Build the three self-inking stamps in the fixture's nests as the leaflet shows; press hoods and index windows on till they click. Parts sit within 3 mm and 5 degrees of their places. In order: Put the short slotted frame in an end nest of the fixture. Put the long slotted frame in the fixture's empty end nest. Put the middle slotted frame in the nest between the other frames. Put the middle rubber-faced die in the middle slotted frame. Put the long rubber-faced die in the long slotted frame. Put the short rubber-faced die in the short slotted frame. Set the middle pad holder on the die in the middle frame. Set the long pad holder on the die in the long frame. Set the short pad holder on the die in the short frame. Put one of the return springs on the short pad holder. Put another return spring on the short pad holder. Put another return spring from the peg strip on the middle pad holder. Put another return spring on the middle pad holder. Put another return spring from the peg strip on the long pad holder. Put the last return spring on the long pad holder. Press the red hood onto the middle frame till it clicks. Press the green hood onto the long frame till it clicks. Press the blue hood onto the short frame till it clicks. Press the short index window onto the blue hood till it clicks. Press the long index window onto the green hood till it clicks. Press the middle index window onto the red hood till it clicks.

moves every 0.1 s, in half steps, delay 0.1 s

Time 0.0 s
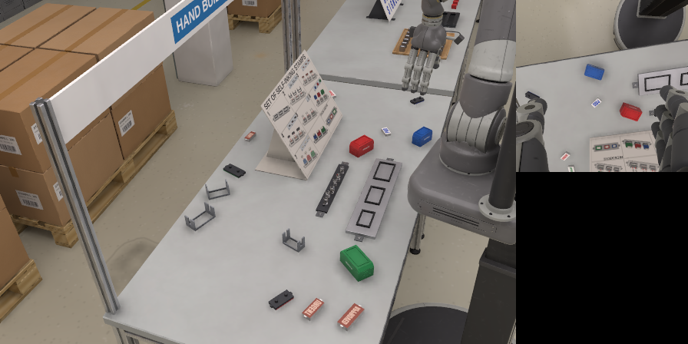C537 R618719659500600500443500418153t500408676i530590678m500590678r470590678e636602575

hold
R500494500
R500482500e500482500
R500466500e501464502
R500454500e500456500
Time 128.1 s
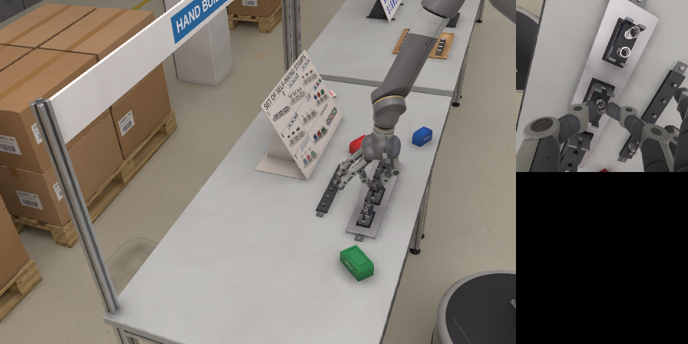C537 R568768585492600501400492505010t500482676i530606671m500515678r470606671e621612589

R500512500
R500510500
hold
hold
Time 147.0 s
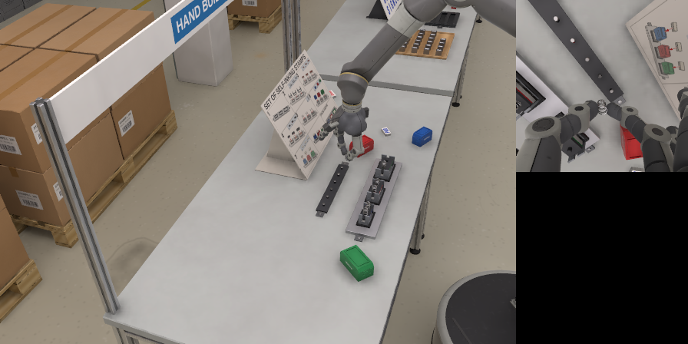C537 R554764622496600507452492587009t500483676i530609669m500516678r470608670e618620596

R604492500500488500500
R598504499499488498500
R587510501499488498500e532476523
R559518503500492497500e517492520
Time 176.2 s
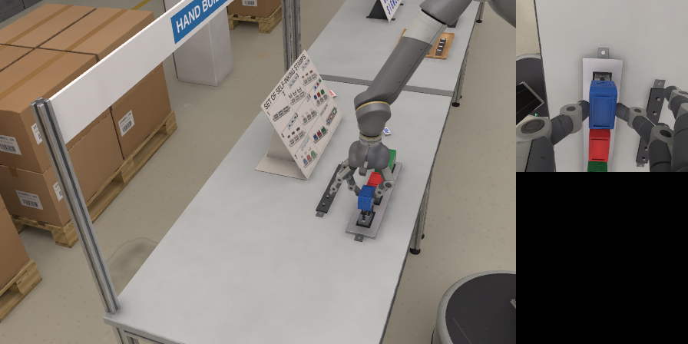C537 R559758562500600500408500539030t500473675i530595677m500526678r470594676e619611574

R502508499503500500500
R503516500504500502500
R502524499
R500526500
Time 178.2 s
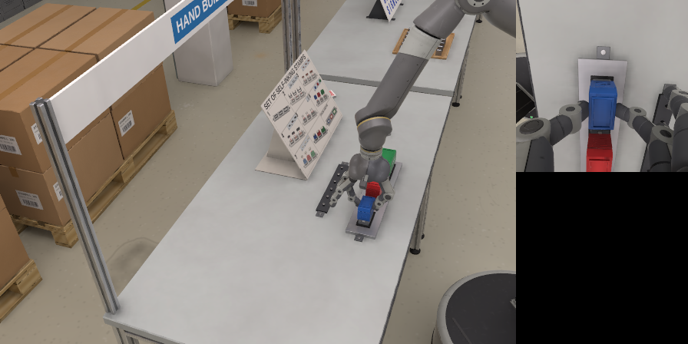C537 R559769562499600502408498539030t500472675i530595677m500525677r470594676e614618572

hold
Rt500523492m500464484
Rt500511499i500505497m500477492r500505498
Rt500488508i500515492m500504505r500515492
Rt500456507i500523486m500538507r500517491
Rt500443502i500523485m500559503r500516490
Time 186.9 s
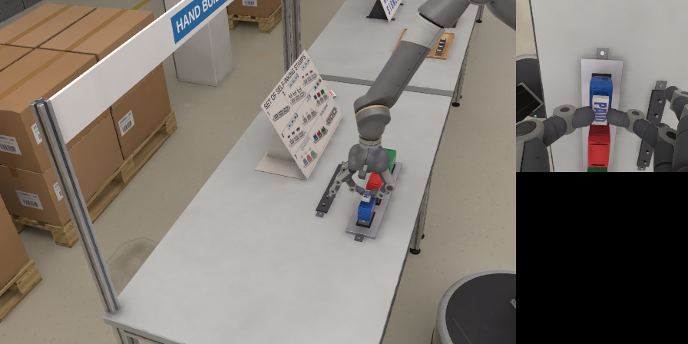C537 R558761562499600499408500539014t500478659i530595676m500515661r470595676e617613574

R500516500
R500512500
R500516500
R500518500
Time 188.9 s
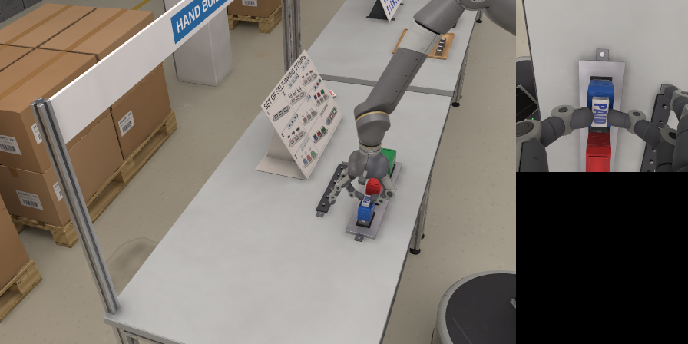C537 R558766562499600498408499539017t500477656i530595676m500516658r470595676e615617575

Rt500495501i500513493m500509502r500513493
Rt500498501i500520489m500507501r500517491
Rm500504501r500521488
Ri500517489r500514491
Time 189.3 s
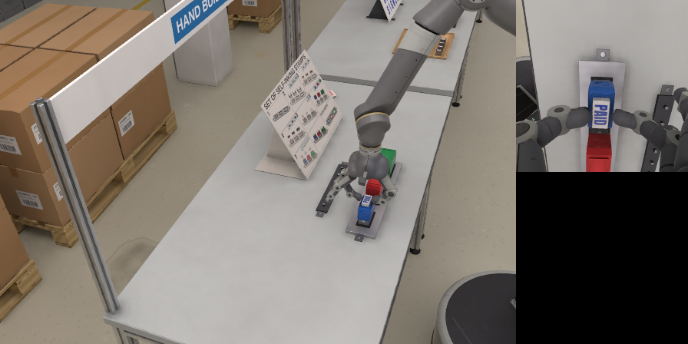C537 R558767562499600498408500539029t500472657i530609668m500524660r470607669e615617575

R498498501t500497500i500511492m500503500r500512492
R498484501t500495500i500508493m500505500r500509493
R498468501i500504497
R494444499502500499500t500497501i500504496r500503497
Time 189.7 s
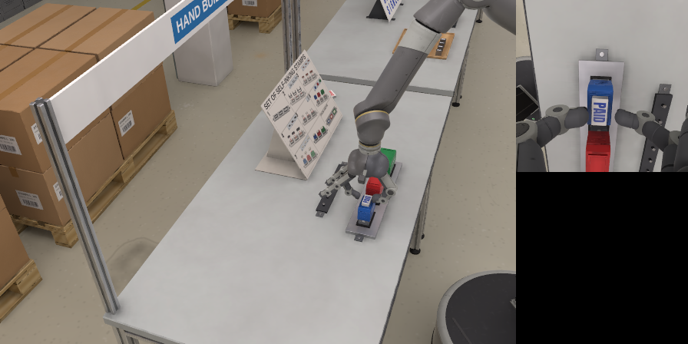C537 R558764562499600498408499539035t500470657i530621660m500528660r470622659e615616575

R489428499503500497500
R489436496i500502498
R493460498
R496482501502500499500
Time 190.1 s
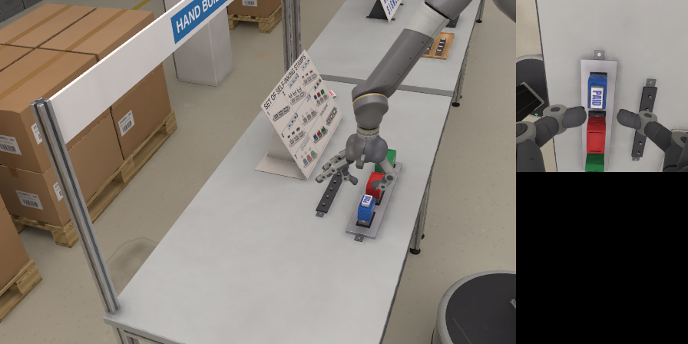C537 R556751562499600500408499539039t500468658i530625656m500530660r470624657e621609574

hold
R499500498
hold
hold
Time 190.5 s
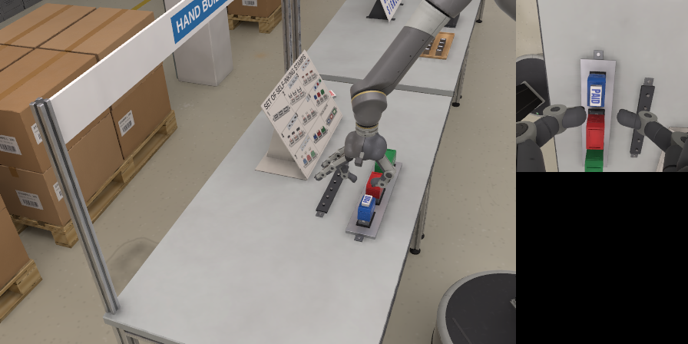C537 R556750562500600500408500539039t500468658i530625657m500530660r470624657e622608573

B500500495
B500500486
B500500476
R501500504 B500500466
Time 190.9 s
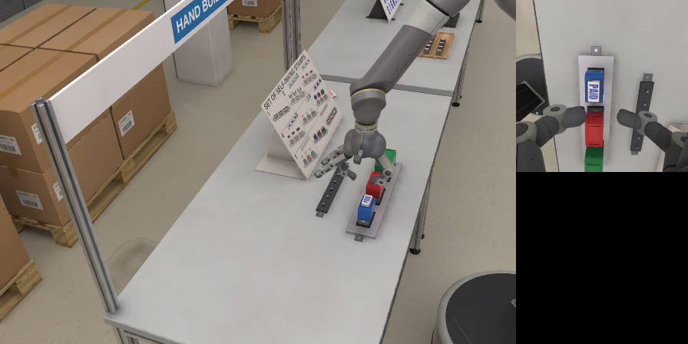C537 R555750566500600501409500542039t500468658i530625657m500530660r470624657e622608575

B500500457
R500500503 B500500449
B500500442
B500500436
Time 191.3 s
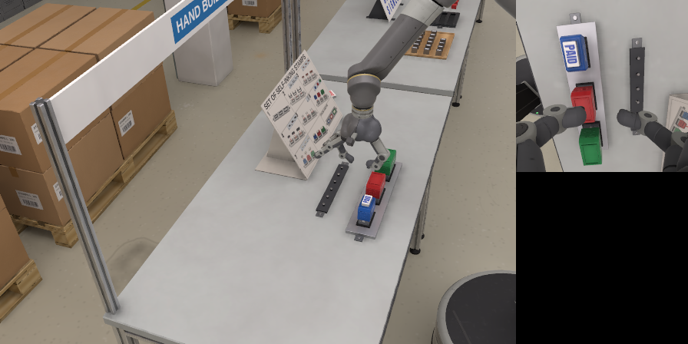C537 R556750588500600501416500554039t500468658i530625657m500530660r470624657e623608586

B500500431
R501500502 B500500426
B500500423
B500500422
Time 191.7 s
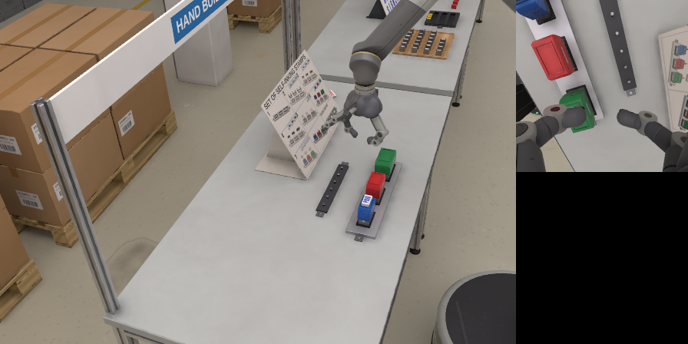C537 R564750621500600500430500571039t500468658i530625657m500530660r470624657e628608604

B500500421
B500500421
B500500424
B500500428
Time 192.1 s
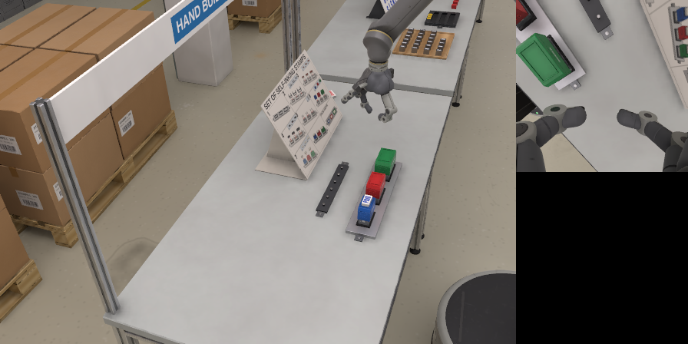C537 R581750655500600500449500586039t500468658i530625657m500530660r470624657e639608623

B500500432
B500500437
B500500444
B500500451
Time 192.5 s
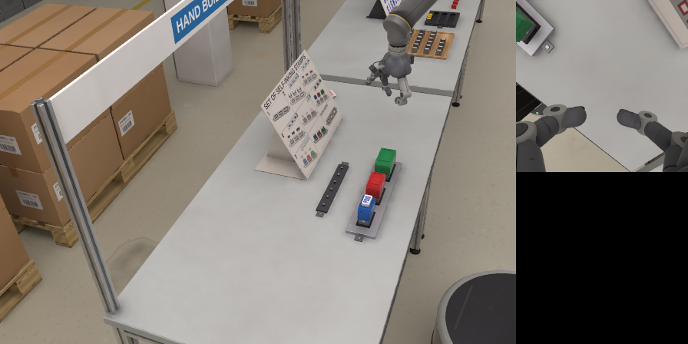C537 R600750679500600500467500595039t500468658i530625657m500530660r470624657e651608636

R499498498 B500500460
B500500469
R499500498 B500500478
R499500498 B500500488
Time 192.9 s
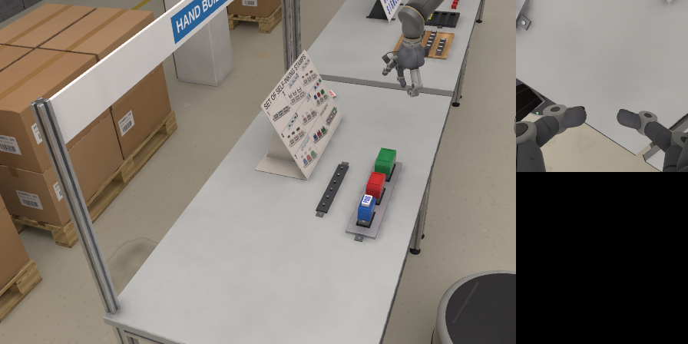C537 R614750691500600500478500598039t500468658i530625657m500530660r470624657e660608643

R497500497 B502500497
B510500500
B521500501
B532500501
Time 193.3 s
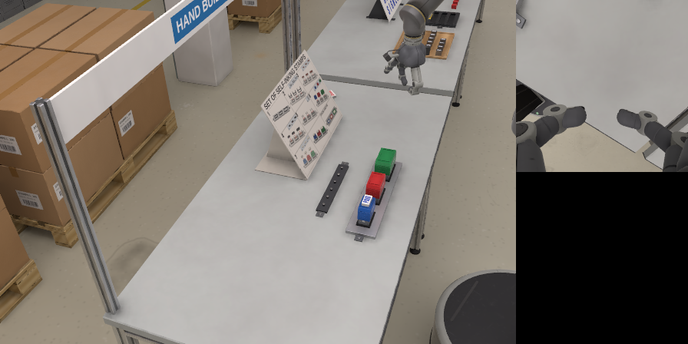C537 R613749693500600501480499598039t500468658i530625657m500530660r470624657e660608645

B542500501
B551500500
B558500500
B562500500
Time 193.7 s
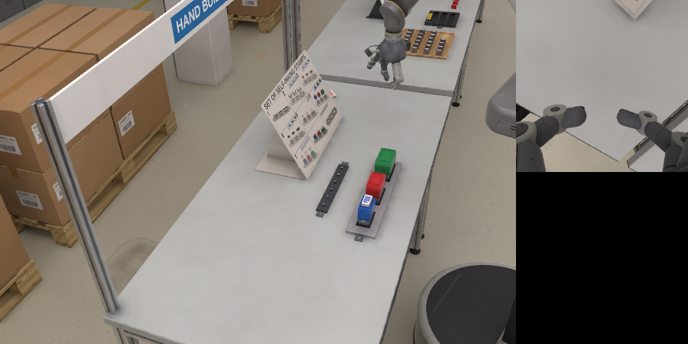C537 R597749706500600501480499598039t500468658i530625657m500530660r470624657e647608656

B564500500
R500500500 B564500500
B561500500
B556500500
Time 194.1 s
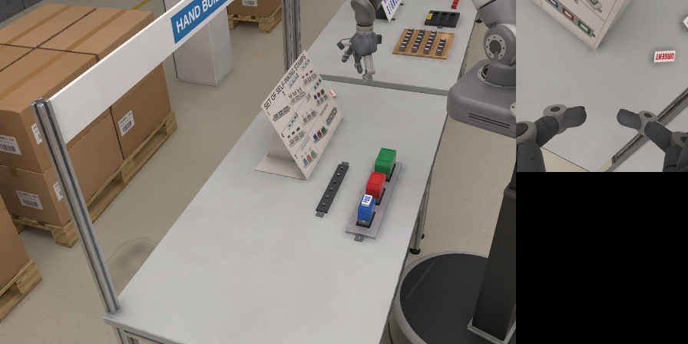C537 R575750724500600500480500598039t500468658i530625657m500530660r470624657e625608674

B550500500
B542500500
B532500500
B520500500
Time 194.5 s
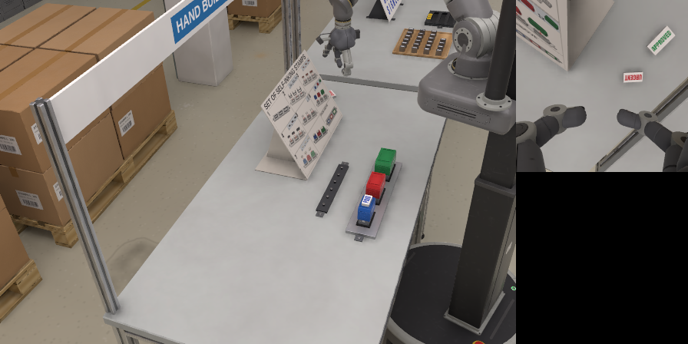C537 R559750738500600500480500598039t500468658i530625657m500530660r470624657e608608689

B508500500
hold
hold
hold
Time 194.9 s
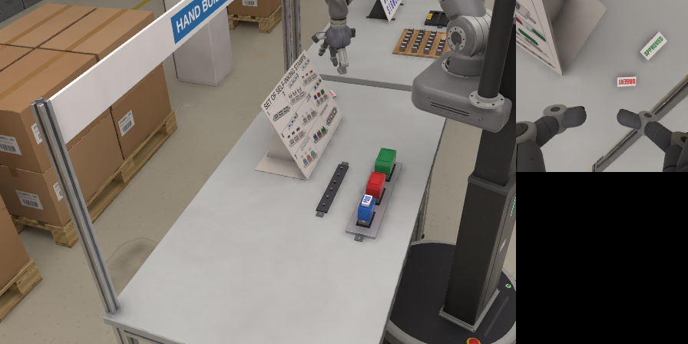C537 R557750739500600500480500598039t500468658i530625657m500530660r470624657e604608692

hold
R495504504500488500500
R489508509500470500500
R477518519500446500500
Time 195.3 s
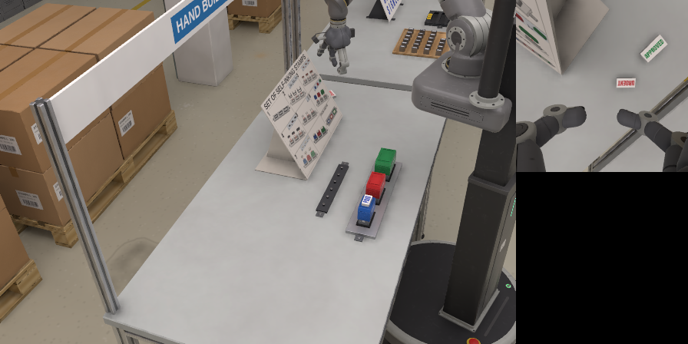C537 R556750740500600500473500596039t500468658i530625657m500530660r470624657e604608692

R468526527500424500500
R461530532500410500500
R458530534500402500500
R458532534500400500500
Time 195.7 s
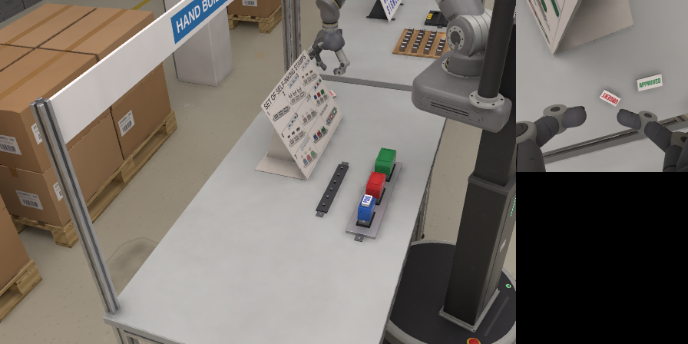C537 R549756746500600500423500563039t500468658i530625657m500530660r470624657e604617699

R460532533500402500500
R461530532501406502500
R460528530501408502500e502564534
R461528532501408502500e500568531
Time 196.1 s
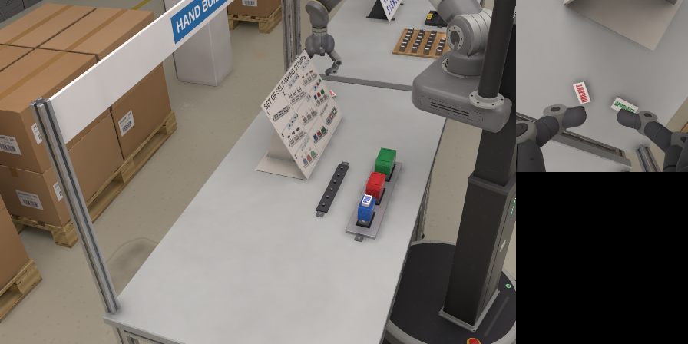C537 R540763753500600500400500493039t500468658i530625657m500530660r470624657e602630707

R463530533500410500500e488568520
R462528529500412500500
R463528528501414502500
R469524525501426502500
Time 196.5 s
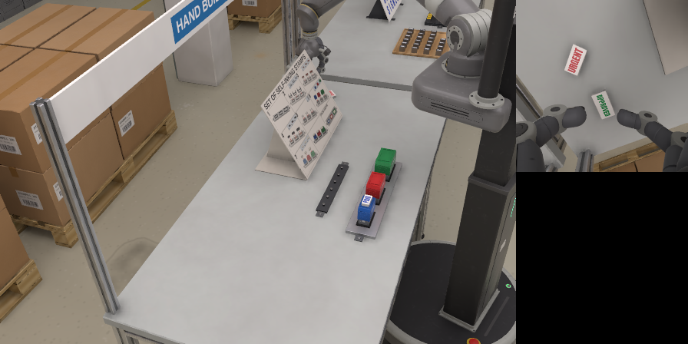C537 R531769760501600499428500431039t500468658i530625657m500530660r470624657e600646713

R480516519501448502500
R488508510501470502500
hold
hold
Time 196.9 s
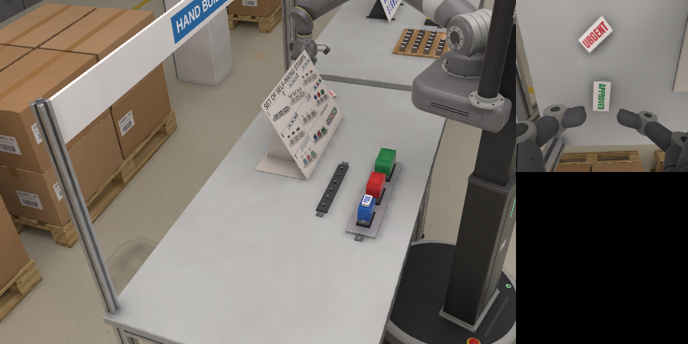C537 R527772764500600500456500410039t500468658i530625657m500530660r470624657e597655713

hold
R500500500
R500502500
R500518500
R500536500
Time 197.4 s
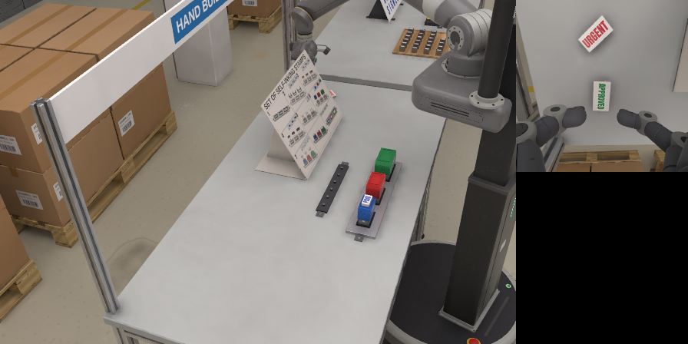C537 R527772764500600500455500411039t500468658i530625657m500530660r470624657e597655713

R498544501
R500544500
R500536500503502500500
R502528499t500504500m500497500
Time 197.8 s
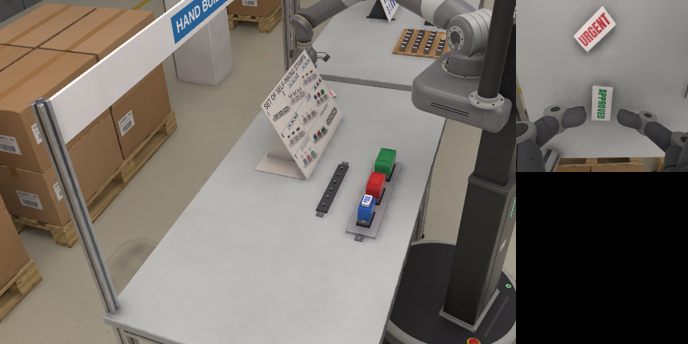C537 R527781764500600500455500411039t500468658i530625657m500530660r470624657e595661713

R500518500500500500500t500513500m500489500
R500512500m500488500
Rt500511500m500489500
Rt500500498i500499501m500496498r500499501
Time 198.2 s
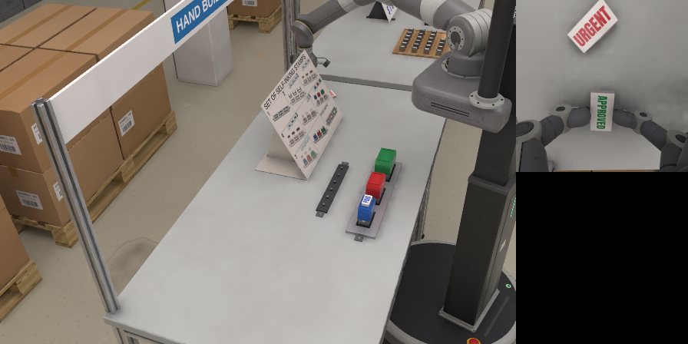C537 R527786764500600500455500411024t500475658i530625657m500523660r470624657e594665713

Rt500499497i500496504r500496504
Ri500494505r500495504
Rt500503498i500495504m500495498r500494505
Ri500498502
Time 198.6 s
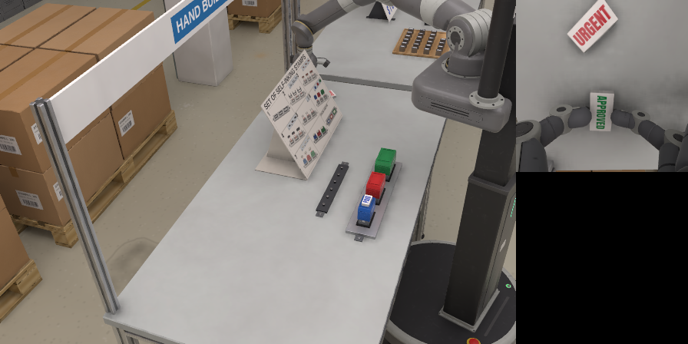C537 R527786764500600500455500411024t500474658i530622660m500521659r470622659e594665713

R500498500t500505499i500496503m500495499r500496503
R500494500t500505498i500495503m500494498r500496503
R500480500t500505498i500497502m500492497r500496503
R500466500t500506497i500496502m500491496r500496503
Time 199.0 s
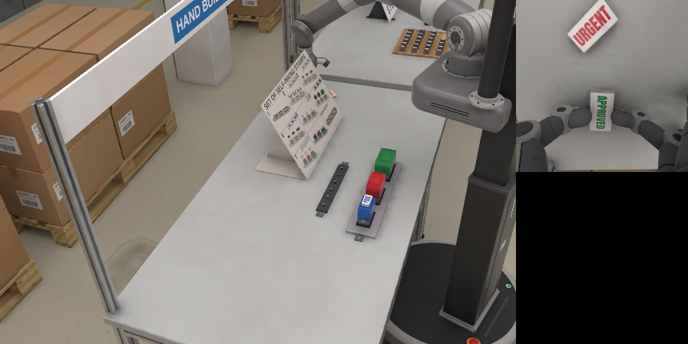C537 R527785764500600500455500411024t500475658i530616664m500522660r470616664e594664713

R500460500
R499462498t500507497i500496503m500489495r500496502
R500462500
R500462500t500508497i500497503m500488495r500497502e514476501
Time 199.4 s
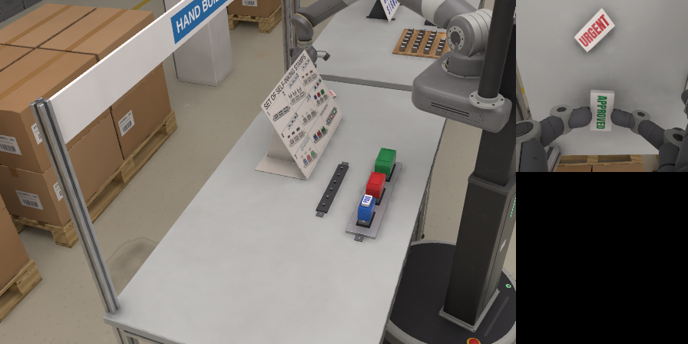C537 R527778764500600501455501411024t500475658i530612666m500522660r470612667e596658713

R502474499t500508496i500496502m500487494r500498502
hold
Rt500510495i500497502m500485493r500497502
hold
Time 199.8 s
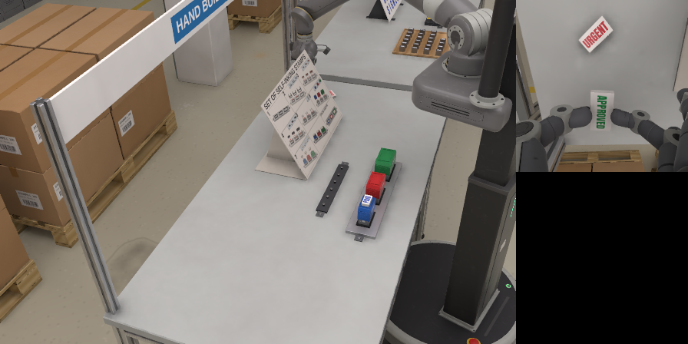C537 R527772764500600500455500411023t500475658i530608669m500521660r470609669e597654714

Ri500497502m500484492r500496502
Rt500511495m500483492 B493500495
Rt500512494i500496502m500482491r500497502 B479500486
B463501475
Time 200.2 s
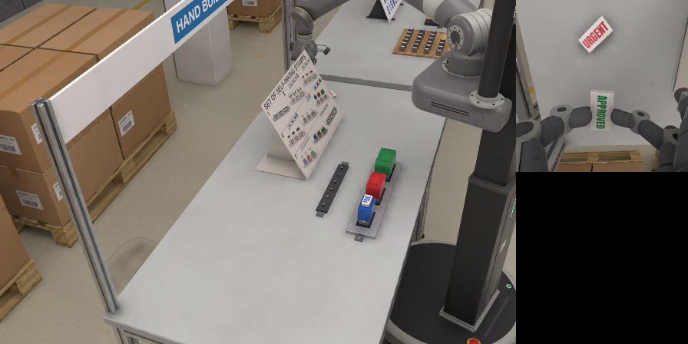C537 R528773764501600500454500411023t500475658i530605671m500521660r470605671e598655713

R509494498i500497502m500481490r500497502 B452501467
B447502465
Rt500513493i500497502m500479489r500497502 B447502464
R498500501 B452501468
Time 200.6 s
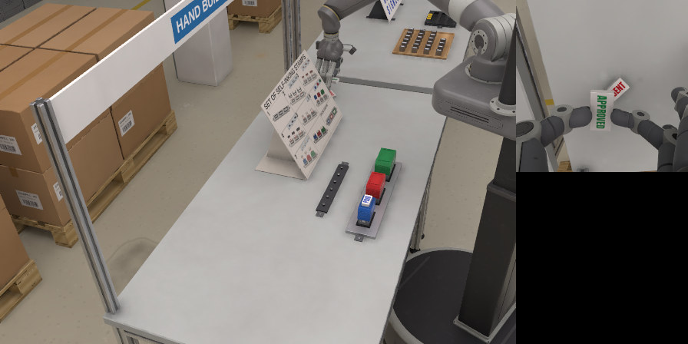C537 R557772761500600500446500416023t500475658i530603673m500521660r470603673e622655705

Rt500514492i500497501m500478488r500497501 B462501476
B476501484
R494504502t500515492i500497501m500477487r500498501
R493504501t500516491i500497501m500476486r500497501
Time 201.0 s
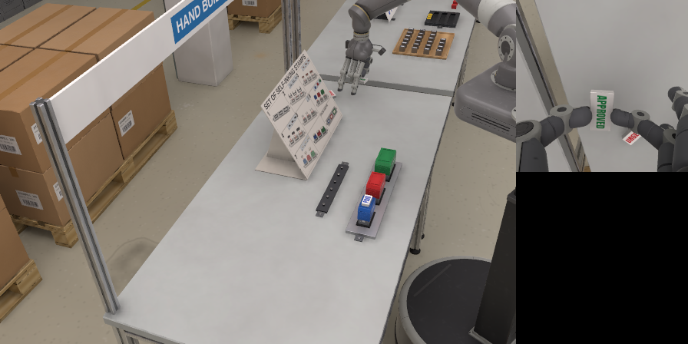C537 R582772757500600500440500420023t500475659i530599674m500521660r470599674e642655695

hold
Ri500497501r500496501
hold
hold
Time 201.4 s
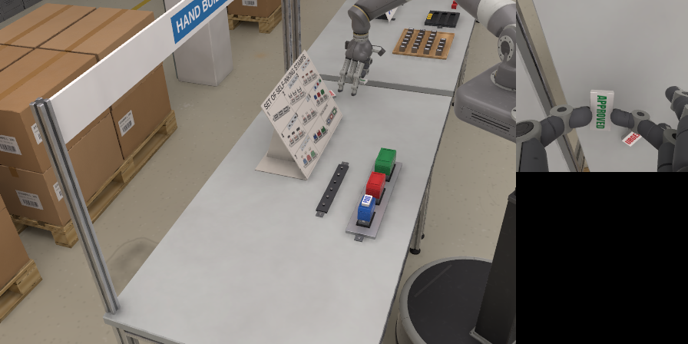C537 R581772757500600500440500420023t500475659i530596675m500521660r470596675e641655695

hold
hold
hold
hold
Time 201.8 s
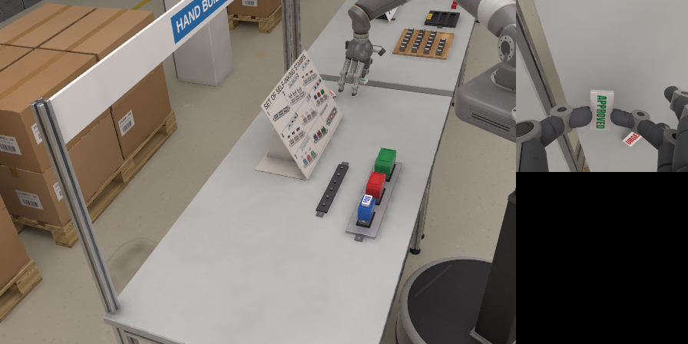C537 R581772757500600500440500420023t500475659i530595675m500521660r470595676e641655695

R499486496500504500500
R500470484500510500500
R501456455500518500500
R502452423500524500500
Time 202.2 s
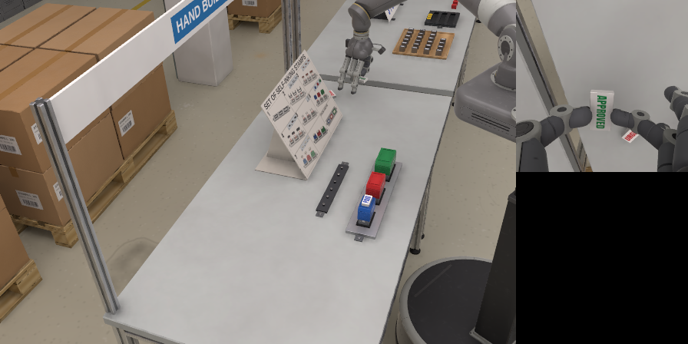C537 R581769755500600500437500422023t500475659i530595675m500521660r470595676e642651695

R500460399500530500500
R500474383499532498500
R501488375499532498500
R499494373497534500500
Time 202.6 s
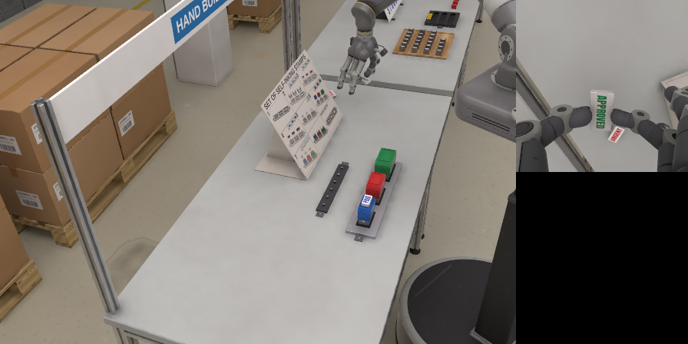C537 R581761734500600501422501438023t500475659i530595675m500521660r470595676e645631689

R501496375497534500500e492446465
R501498375497532500500
R499500376497532500500
R499500376499534498500
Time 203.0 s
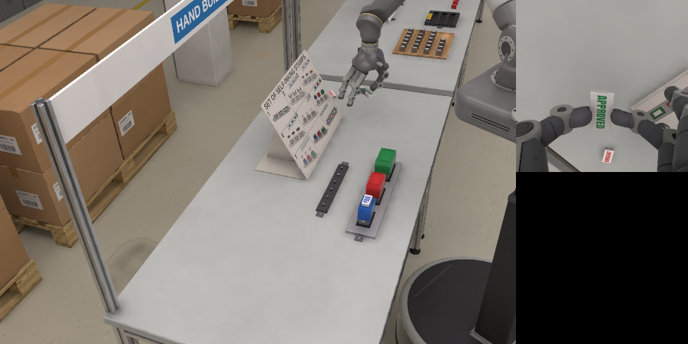C537 R581760706500600501408500460023t500475659i530595675m500521660r470595676e642618680

R501500375499534498500
R501500375500534500500
R499500376500534500500
R499500373497534500500
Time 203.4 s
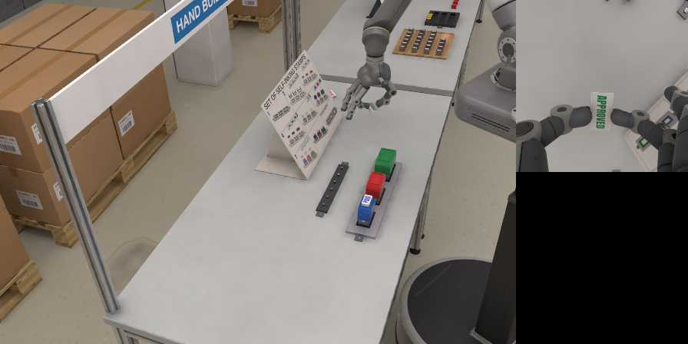C537 R581760679500600501401500485023t500475659i530595675m500521660r470595676e633607667

R499500373497532500500
R499500376500532500500
R499500376500534500500
R501500375499532498500
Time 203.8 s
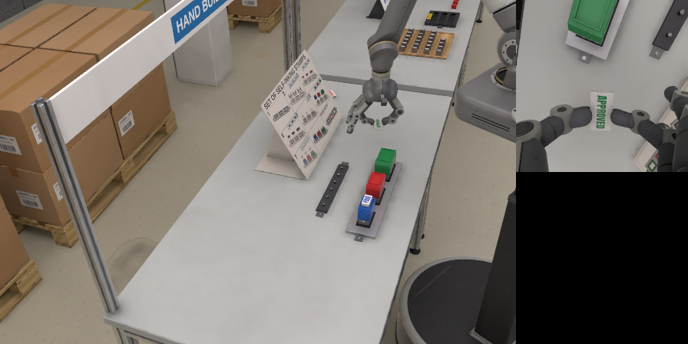C537 R581760651500600500401500511023t500475659i530595676m500521660r470595676e621601651

R500500383499530498500
R501500398497528500500
R500500425498520501500
R500500456500512500500
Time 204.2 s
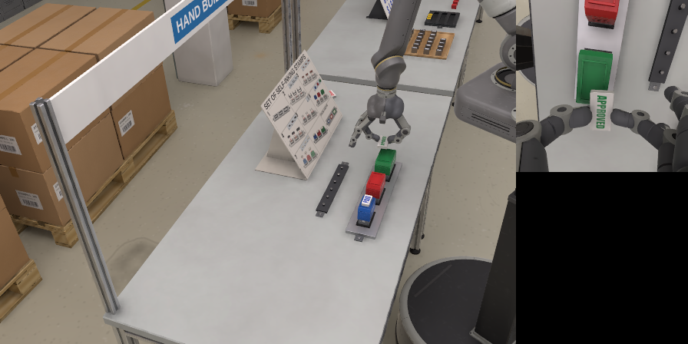C537 R582760625501600500406501534023t500475659i530595676m500521660r470595676e612597632

R499500480
R501500494
hold
hold
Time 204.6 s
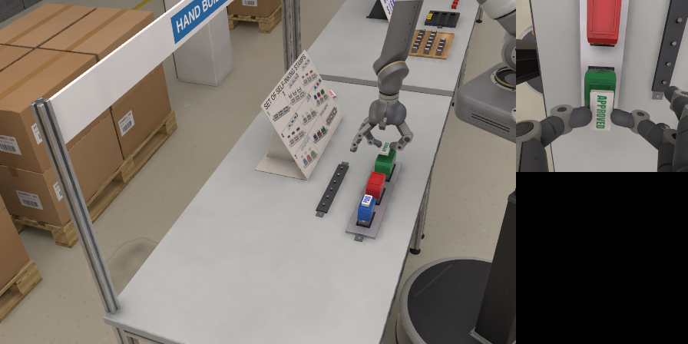C537 R582760619501600500408501539023t500475659i530595676m500521660r470595676e610597626

R503512500498500501500
R504524499
R504524499
R500516500
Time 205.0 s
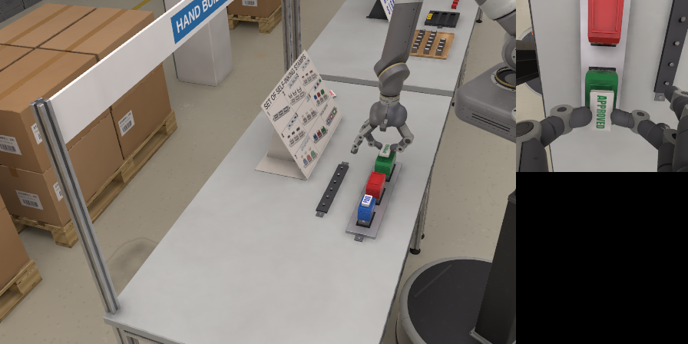C537 R582763619500600499408500539023t500475659i530595676m500521660r470595676e608598626

R500514500
R500516500
R500518500
R501524502
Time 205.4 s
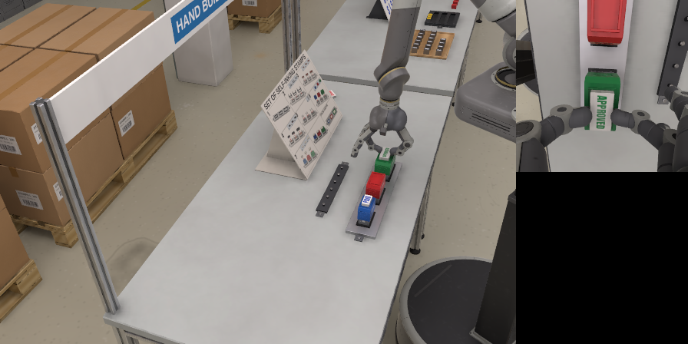C537 R582766619500600499408500539023t500475658i530595676m500521660r470595676e605600625

R500526500
R500528500
hold
hold
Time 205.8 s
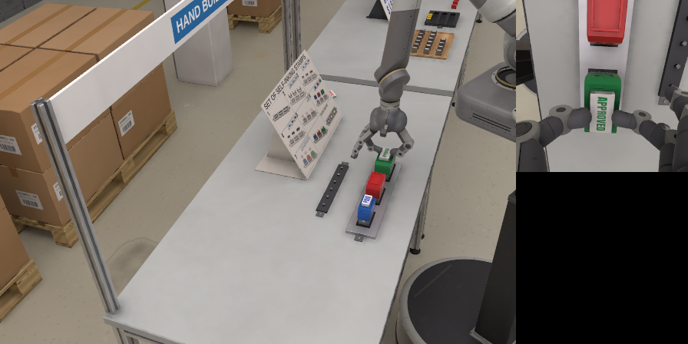C537 R582767619500600499408500539025t500475656i530595676m500522657r470595676e604601624

hold
hold
hold
Rt500515495i500499501m500476490r500500501
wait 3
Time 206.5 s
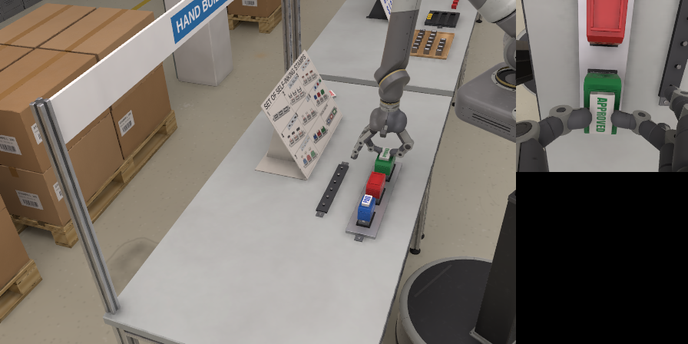C537 R582767619500600499408500539023t500475655i530594676m500521657r470595676e604602624

hold
hold
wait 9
R501510502
R501504502t500510497m500484494
